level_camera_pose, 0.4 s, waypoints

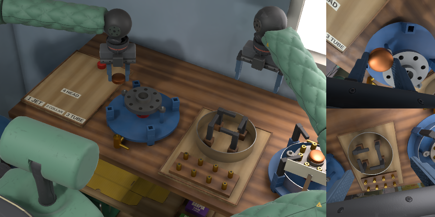R 317 930 1114, 0 100 0, 88 0 -47, 110. L -104 1034 1241, 0 100 0, 100 0 6, 44. Camera 1188, 3 69 73, 100 -4 0
R579732528500600500588500453110 L474758560500600500600500506044

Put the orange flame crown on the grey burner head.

R579733528500600500588500453110 L493759551500600500600500506034
